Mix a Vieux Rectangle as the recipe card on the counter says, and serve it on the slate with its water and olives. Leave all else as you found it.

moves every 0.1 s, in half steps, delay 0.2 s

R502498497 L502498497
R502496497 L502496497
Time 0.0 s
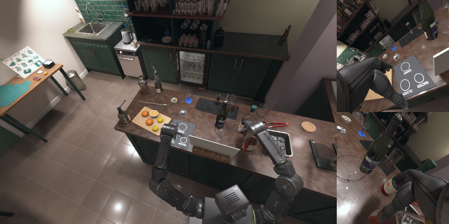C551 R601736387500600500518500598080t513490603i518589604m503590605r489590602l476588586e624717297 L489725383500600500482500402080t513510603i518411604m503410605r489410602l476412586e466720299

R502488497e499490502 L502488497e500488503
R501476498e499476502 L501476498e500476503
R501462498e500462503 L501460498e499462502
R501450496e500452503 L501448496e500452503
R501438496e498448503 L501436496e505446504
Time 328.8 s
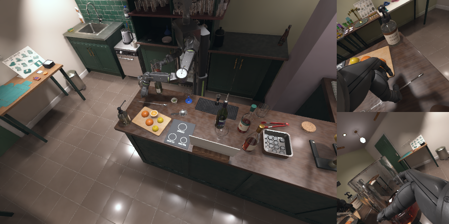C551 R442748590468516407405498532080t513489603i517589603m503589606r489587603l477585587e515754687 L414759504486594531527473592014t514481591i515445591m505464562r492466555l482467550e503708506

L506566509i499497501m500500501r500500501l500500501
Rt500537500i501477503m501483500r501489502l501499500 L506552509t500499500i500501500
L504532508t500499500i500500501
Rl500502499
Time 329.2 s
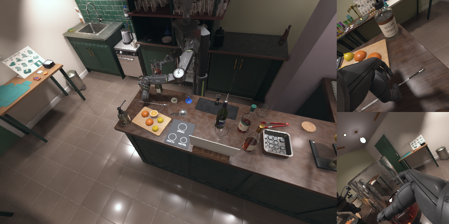C551 R442747589468516407405497532080t513489603i517589603m503588606r489587603l475586587e515754687 L414771505487594530526474593011t514478591i514444591m505464562r492466556l482467550e501711508

Li500499500
hold
Rt500537500i500478504l501498501
hold
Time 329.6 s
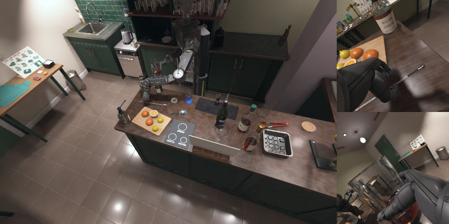C551 R442747590468516407405498532080t512490603i517589603m503589606r489588603l476586587e515754687 L414774506487594530526474593011t514478591i514444592m505464562r492466556l482467550e501711508

L500498503
Ri500476504m501481501r502487502l499500500 Lt500498500i500502500
L502506504
L504516505t501496498i501504498m500500499r500500498l501500499
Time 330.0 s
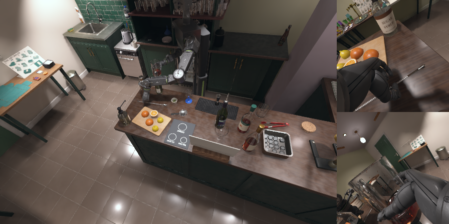C551 R442747590468516407405498532080t512490603i517590603m502589606r489588603l476585587e515754687 L414774506487594530526474593011t514477591i514444592m505464562r492466556l482467550e501711509

Rr501488502l500503498 L504528505t500497500i500502500m500500501r499500500l501500500
Ri500477504m501482501l501501499 L503532507t500499499i500502499m500499500r500500499
L503532507t500501501i500500501m500500501r500500501
Rl501501499 L504530505t500501500i500501500
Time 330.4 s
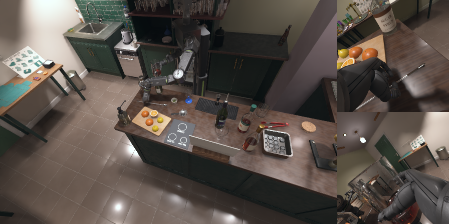C551 R442747590468516407405498532080t511490603i517590603m502589606r489588603l476587586e515754687 L414778506487594530526474593006t514474590i515447591m505464562r491466555l482467550e501713510

L502526504t501498499i501503499m500500499r500500499l500500499
L502520504t501500500i500501500m500500499r500500501l499500500
L502512504t500499501i500499501m499500500r500500501l500501500
Lm500500501r500500501l500500501
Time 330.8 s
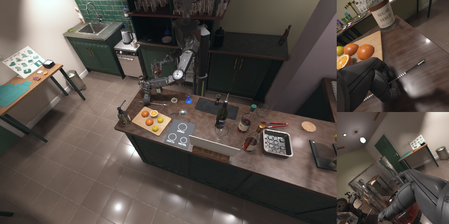C551 R442747590468516407405498532080t511490603i517590603m502589606r489588603l477588585e515754687 L414783506487594530526474593005t515474590i515449591m505463562r492466555l482467550e500715511

hold
L503498502498500499500
hold
Li499500500
